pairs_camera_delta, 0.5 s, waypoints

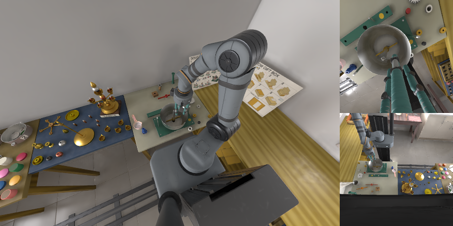R 68 -11 753, -1 50 86, 82 -49 30, 41. Base. Head -22 58. Camera 823, 0 -53 -85

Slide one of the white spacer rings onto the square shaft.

position x=+73 y=+58 z=+20 rotation rx=+1.2 ry=+15.7 rz=+30.0 | base forward=+0 left=+0 turn_left=+0.0 | head pan=+0.1 tilt=-0.2
